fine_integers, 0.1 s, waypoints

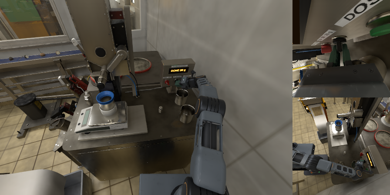R 770 -76 132, 59 60 -54, 11 -73 -68, 11. Base. Camera 23 166 701, 72 0 -69, 0 -100 0
76972,-7591,13235,-22511,1665,-8042,1121,0,0,0

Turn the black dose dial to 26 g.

77072,-7739,13353,-22076,1772,-7960,2818,16,0,-7
